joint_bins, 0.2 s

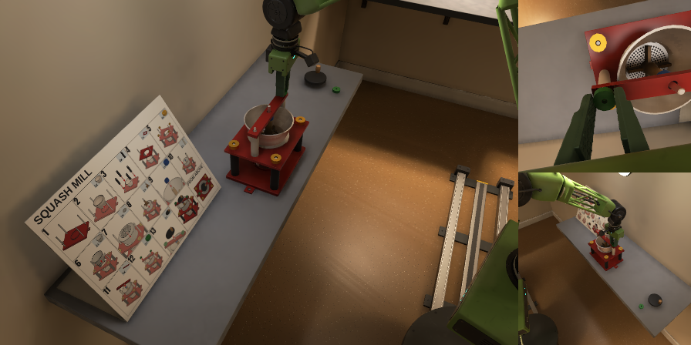R joints -6 27 99 0 54 166, 810 85 195, 0 0 -100, -35 94 0, 25. Torso joints 549. Base. Camera 247 839 855, 45 -53 -72, -76 -66 1

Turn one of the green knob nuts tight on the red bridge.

128 128 128 128 128 110 86 128 128 128 128
